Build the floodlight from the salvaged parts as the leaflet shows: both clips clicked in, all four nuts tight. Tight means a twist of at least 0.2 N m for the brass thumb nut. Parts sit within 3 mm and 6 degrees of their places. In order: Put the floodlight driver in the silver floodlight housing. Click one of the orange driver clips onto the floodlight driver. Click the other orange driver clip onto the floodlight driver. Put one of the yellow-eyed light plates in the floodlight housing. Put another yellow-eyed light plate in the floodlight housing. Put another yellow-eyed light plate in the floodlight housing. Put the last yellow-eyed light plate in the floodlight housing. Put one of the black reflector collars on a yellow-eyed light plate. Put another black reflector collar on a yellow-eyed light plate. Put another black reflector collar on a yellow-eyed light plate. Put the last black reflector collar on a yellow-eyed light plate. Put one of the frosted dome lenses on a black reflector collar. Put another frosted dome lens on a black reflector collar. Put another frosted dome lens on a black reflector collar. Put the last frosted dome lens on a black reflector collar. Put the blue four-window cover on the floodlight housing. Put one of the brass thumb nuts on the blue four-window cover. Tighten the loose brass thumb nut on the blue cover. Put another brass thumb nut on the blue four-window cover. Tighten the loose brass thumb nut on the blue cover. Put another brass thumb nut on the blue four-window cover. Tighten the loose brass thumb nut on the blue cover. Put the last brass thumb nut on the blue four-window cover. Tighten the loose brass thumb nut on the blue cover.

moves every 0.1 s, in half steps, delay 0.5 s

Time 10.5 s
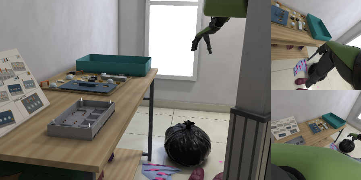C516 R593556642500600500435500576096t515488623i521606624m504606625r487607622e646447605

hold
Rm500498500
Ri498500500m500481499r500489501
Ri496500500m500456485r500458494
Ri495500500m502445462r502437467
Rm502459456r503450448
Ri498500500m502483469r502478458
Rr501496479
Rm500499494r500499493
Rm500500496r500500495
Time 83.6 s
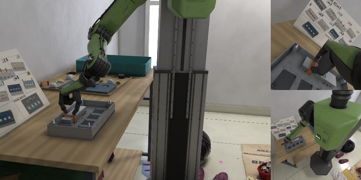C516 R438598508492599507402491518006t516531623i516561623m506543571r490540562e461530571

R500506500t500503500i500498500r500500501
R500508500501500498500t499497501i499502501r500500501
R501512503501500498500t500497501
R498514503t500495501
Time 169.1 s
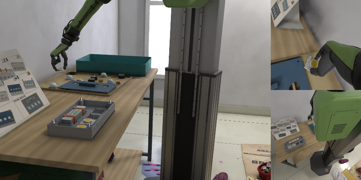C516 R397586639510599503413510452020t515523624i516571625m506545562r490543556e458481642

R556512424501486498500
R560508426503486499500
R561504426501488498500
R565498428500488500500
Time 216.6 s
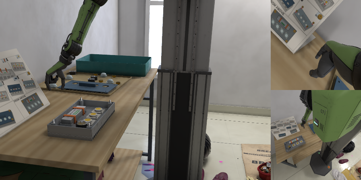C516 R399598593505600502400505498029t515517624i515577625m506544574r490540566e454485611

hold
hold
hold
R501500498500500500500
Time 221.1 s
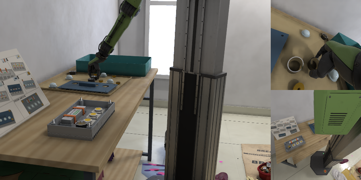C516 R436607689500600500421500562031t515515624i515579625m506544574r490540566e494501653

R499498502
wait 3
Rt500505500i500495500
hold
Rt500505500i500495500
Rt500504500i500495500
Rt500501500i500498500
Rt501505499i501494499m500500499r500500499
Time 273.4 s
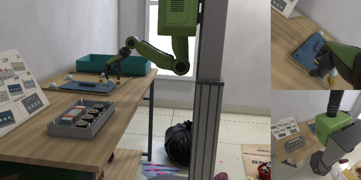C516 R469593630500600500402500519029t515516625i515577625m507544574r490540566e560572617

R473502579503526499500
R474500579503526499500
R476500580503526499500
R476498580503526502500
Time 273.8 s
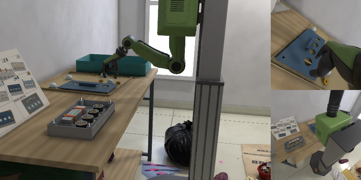C516 R464594643501600501405500532029t515516625i515577625m507544574r490540566e554572631

R478498581503526502500
R480498581502526501500
R482498582502528501500
R482496582502526501500
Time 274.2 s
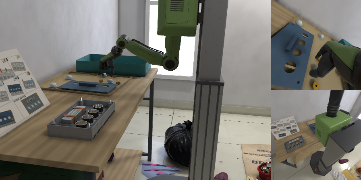C516 R458595659502600503413500550029t515516625i515577625m507544574r490540566e548569644

R485496581502526501500
R487498577501526503500
R490502572501524503500
R493506562501520503500
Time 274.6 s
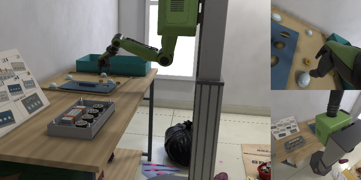C516 R453595676502600504425499566029t515516625i515577625m507544574r490540566e541565654

R497510555499518502500
R499512547499516502500
R499514538499512502500
R500512530499510502500
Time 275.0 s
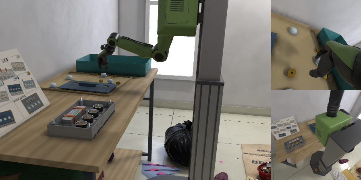C516 R449595693502600503439498580029t515516625i515577625m507544574r490540566e535561661

R502510522499508502500
R502504513
hold
hold
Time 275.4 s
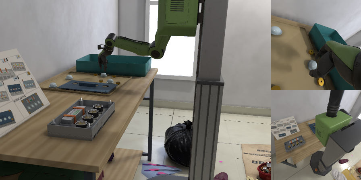C516 R448597704501600502450499587029t515516625i515577625m507544574r490540566e532558664

hold
R503516499498500499500
R503532499
R503534499497500501500
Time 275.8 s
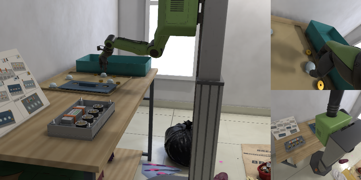C516 R448599708500600502454499589029t515516625i515577625m507544574r490540566e531557665

R500524500
R500518500500498500500
R501512498
R501506498
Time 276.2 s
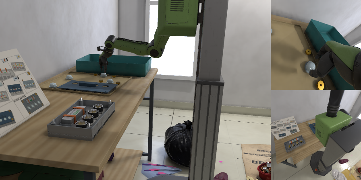C516 R449602708501600501454500589029t515516625i515577625m507544574r490540566e531558664

R498502499500500500500
hold
hold
Rt500505500i500496500
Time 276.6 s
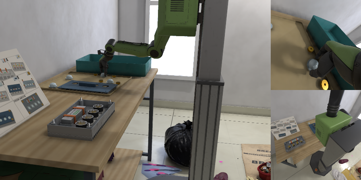C516 R449607708500600500453500588029t515516625i515577625m507544574r490540566e531558663

Ri500495500
Rt500506500i500495500
Rt500505500i500495500
Rt500505500i500494500
Rt500506500i500494500
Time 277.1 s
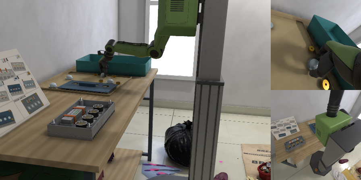C516 R448607708500600500453500588027t515517625i515576625m507544574r490540566e531558663

Rt500503499i500497499
Rt501507498i501493498m500500499r500500499
R500498500t501510497i502490497m500500497r500500497
R500484500i502491498
R498468499503500499500m500500497r500500497
R498456492503498499500m500500497r500500497
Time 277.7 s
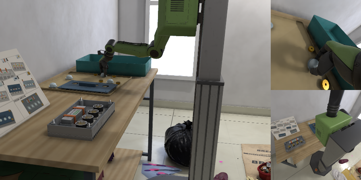C516 R448607708500600500453500588019t515523625i515570625m507544574r490540566e531558663

R493452480503494499500m500500497
R487456458502486497500m500500497r500500497
R483462436500478496500
R481474423499474497500m500500497r500501497
R483484420500472500500
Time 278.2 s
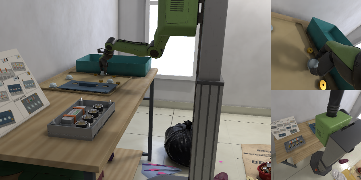C516 R448601707501600501453499588018t515524624i516569625m507544570r490540562e531558664

R487494420500470500500m500500497r500501498
R490500419498470499500
R491504417498470499500
R494506416500470500500m500501499r500501499
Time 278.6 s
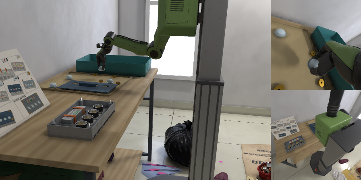C516 R445593695502600503441499581018t515524624i516569625m507544566r490541559e531560661

R496502416499470502500
R498500417497472501500
R498498421497474501500
R500496427497476501500
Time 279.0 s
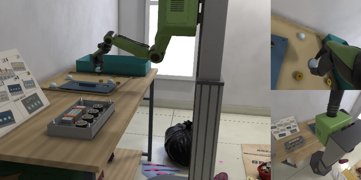C516 R443592678502600503424500565018t515524624i516569625m507544564r490541557e532564652

R500496434498478499500
R500494443498482499500
R500494450497484501500
R501496457497486501500
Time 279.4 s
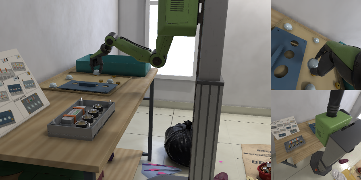C516 R443592661501600502412499548018t515524624i516569625m507545563r490542556e534568641

R501496466498490499500
R500496475498492499500t502509498i500492498r500501500
hold
R500500496
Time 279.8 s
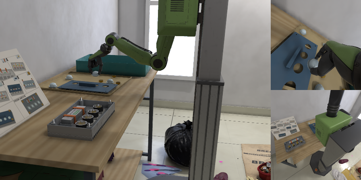C516 R443591649500600501406500535019t515524624i516569625m507545563r490542556e534570632

hold
hold
B500500502
B500500507
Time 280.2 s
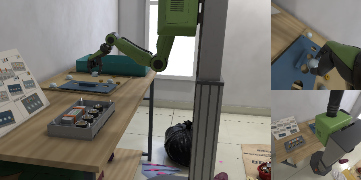C516 R444590643500600500404500529018t516524624i515570625m507545563r490543556e533571628

B500500516
B500500526
R499500497t500509499 B500500534
B500500541
B500500549
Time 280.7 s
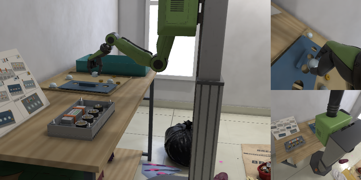C516 R443590643501600500404500529018t516524624i514570625m507545563r490543556e533571628

B500500556
R498498499 B500500561
B500500567
B500500572
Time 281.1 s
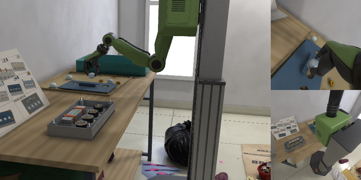C516 R438590633500600500402500521019t516524624i514570625m507545563r490543556e528571625

R501500498 B500500576
B500500579
Rt499509498i502491499 B500500581
B500500583
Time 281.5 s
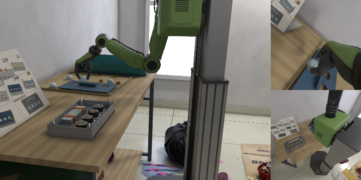C516 R429590612500600500400500504018t516524625i514570625m507545563r490543556e519571619

R501500498499498502500 B500500584
B500500583
R500500500500500500500 B500500582
B500500579
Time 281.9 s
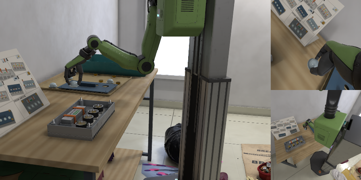C516 R424590581500600500402501481018t516524625i515570625m507545563r490543556e509571608

B500500576
B500500572
B500500567
B500500562
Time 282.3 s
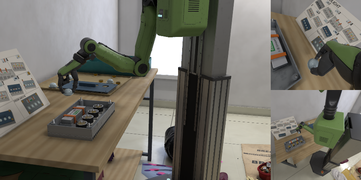C516 R427590547500600500410500456018t514524625i515570626m507545563r490543556e503571595

Rt502509498 B500500556
B500500549
B500500541
B500500533
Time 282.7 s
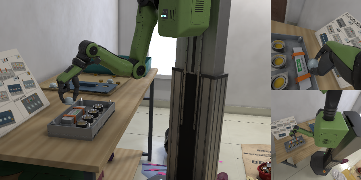C516 R436590519500600500422500438018t514524625i516570626m507545563r490543556e499571582

R501500503 B500500525
B500500516
R499498502 B500500508
hold
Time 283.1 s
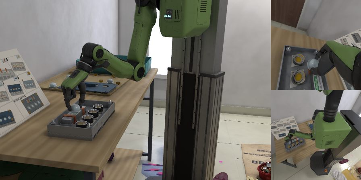C516 R446590499500600500433500426018t515524624i515570626m507545563r490543556e499571573

hold
R500500500
hold
R500500500500500500500
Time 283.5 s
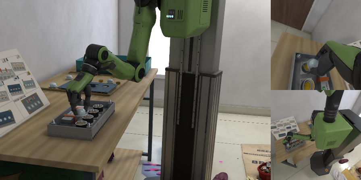C516 R452591492500600500438500422018t515524624i515570626m507545563r490543556e499571570

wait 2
R501516498
R502532497
R502534497
R501526498
R500518500500500500500
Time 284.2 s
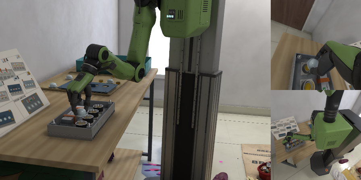C516 R452590492500600500438500422018t515524624i515570626m507545563r490543556e499571570

R500512500
R500510500
R500508500
hold
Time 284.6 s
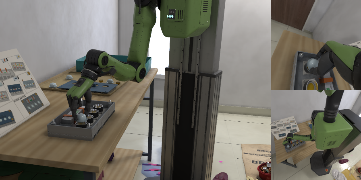C516 R452597492500600500438500421018t515524624i515570626m507545563r490543556e500571572

hold
Rt501505499i500496499
Rt500500501i500499500
Rt500499500i500502500
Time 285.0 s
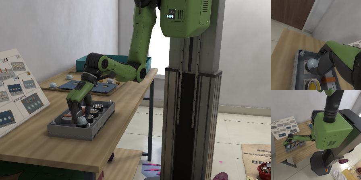C516 R452599492500600500438500421018t515524624i515569626m507545563r490543556e500572572

Rt500497500i500503500
Rt500496499i500504500
Rt500495500i500505500m500499503r500499502
Rt500496500i500505500m500499507r500498506
Rt500499500m500498507r500497507
R500492500i500501500m499500506r500498506
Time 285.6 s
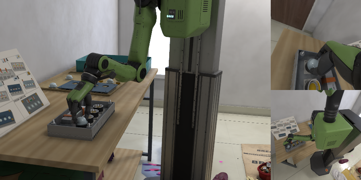C516 R452599492500600500438500421021t515522625i515571626m507545563r490543556e500572572

R500478500i500499500m499500505r500499504
R498466499r500500503
R498464499m500500502
R498466499
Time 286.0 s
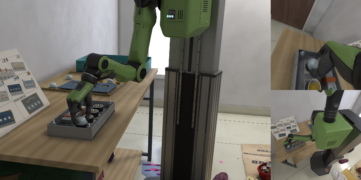C516 R452599492500600500438500421027t515517625i515576625m507544568r490542560e501572572

R500474500500500500500
R500484500
R500492500
hold
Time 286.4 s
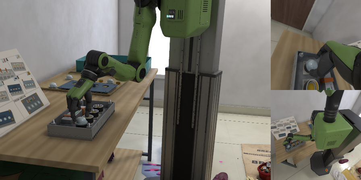C516 R451594492500600500438500421027t515518624i515576625m506543574r490540565e499571571

hold
hold
B500500498
B500500490
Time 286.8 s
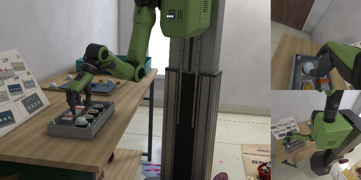C516 R451589492500600500438500422027t515518624i515576625m506543574r490540566e498571570

B500500478
B500500466
B500500456
R499500502 B500500447
B500500438
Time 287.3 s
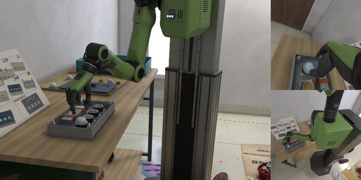C516 R451589492500600500438500422027t515518624i515576625m506543574r490540566e498571570

B500500431
R501500503 B500500427
R501500503500500500500 B500500423
B500500421
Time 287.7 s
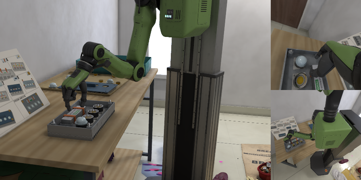C516 R443589504500600500430500429027t515518624i515576625m506543574r490540566e498571578

B500500421
B500500423
B500500426
B500500431
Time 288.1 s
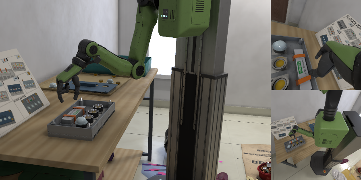C516 R431589530500600501416500445027t515518624i515576625m506543574r490540566e500571591

B500500437
B500500446
B500500455
R499500497 B500500465
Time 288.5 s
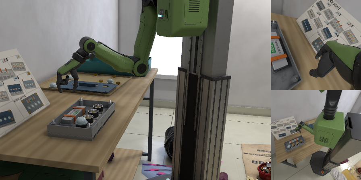C516 R424589561500600501406500466027t515518624i515576625m506543574r490540566e506571604

B500500477
B500500489
hold
hold
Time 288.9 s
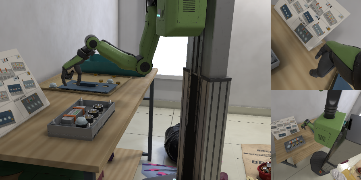C516 R424589586500600501401500484027t515518624i515576625m506543574r490540566e512571612

R499500502t500499500i500501500 B500500500
R492502514500506500500t500498500
R484504530503510499500
R476506548503516499500t500499500
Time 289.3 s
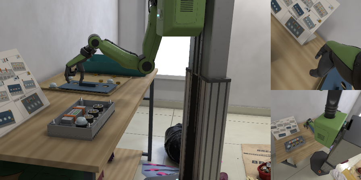C516 R425589593500600500401500490027t515518624i515576625m506543574r490540566e514571614

R469508560503520499500
R466508570504524500500
R464508578504526500500
R462508582504528500500
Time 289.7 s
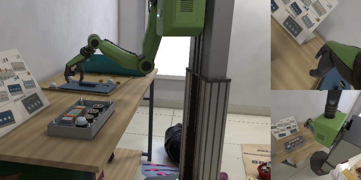C516 R423590596500600501400500493028t515517624i515577625m506543574r490540566e512570616

R463508583504528500500
R465506584504528500500
R467506585504528500500
R469504586503528499500
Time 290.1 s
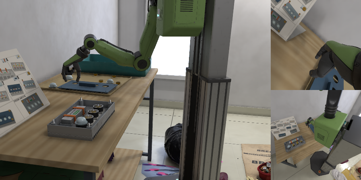C516 R416592611501600504401501511029t515516624i515577625m506543574r490540566e507568626

R469504586502528501500
R470502586503526502500
R474502588503526502500
R477500588502528501500
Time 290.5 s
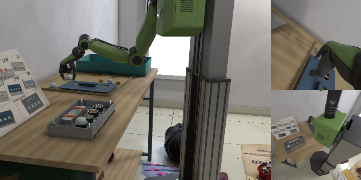C516 R408593628503600505405501531029t515516624i515577625m506543574r490540566e500563635

R478500589501528503500
R481500588501528503500
R483498589501528503500
R487498586501526503500
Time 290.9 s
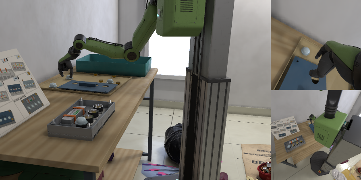C516 R402594647504600506413500550029t515516624i515577625m506543574r490540566e494557642

R491500582500524504500
R496504573500522504500
R500508566498520503500
R502512554498516503500
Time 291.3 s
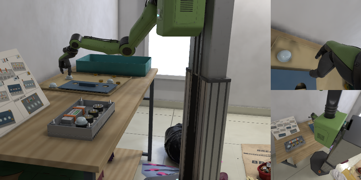C516 R397595665504600505426499567029t515516624i515577625m506543574r490540566e488551648

R505514544499514502500
R506512535499510502500
R504510525499506502500
R505506512499504502500
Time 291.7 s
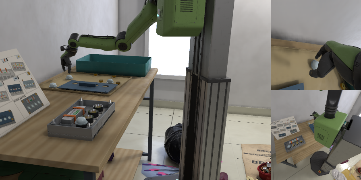C516 R395596681502600504438498578029t515516624i515577625m506543574r490540566e483545651

R503502504
hold
hold
R499514497
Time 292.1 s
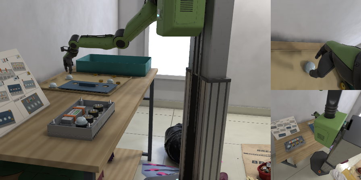C516 R395599689501600502444499583029t515516624i515577625m506543574r490540566e481542652

R500530496497500501500
R500532496497498501500
R499524497
R500516500500498500500
R500512500500498500500
